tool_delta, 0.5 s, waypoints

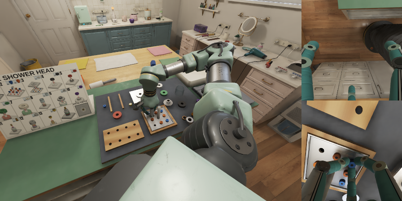R -3 504 402, 0 100 0, -24 0 97, 12, tips 0 -13 146, 12 7 146, -13 7 146. L -490 291 -140, 0 100 0, 63 0 77, 142, tips 0 82 147, 71 -41 147, -71 -41 147. Base. Head -51 45. Camera 552, 0 71 71, 100 0 0

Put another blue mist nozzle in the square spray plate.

R500500502500501500488t500502499i497498499m503498499 L500500500500500500500 B500501500
